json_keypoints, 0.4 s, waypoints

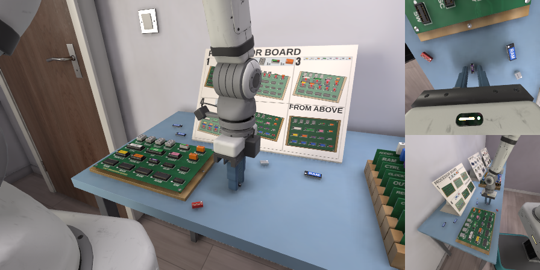R 381 -202 18, -1 0 -100, 93 -37 -1, 21. Base. Camera -12 -221 324, 88 20 -44, 19 -98 -6
{"arm": {"points": [382.6, -201.0, 137.7, 362.2, -193.9, 17.9, 400.7, -209.2, 17.6]}, "base": [0.0, 0.0, 0.000]}

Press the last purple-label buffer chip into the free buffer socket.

{"arm": {"points": [382.6, -200.9, 137.3, 369.2, -196.5, 17.4, 393.8, -206.3, 17.3]}}
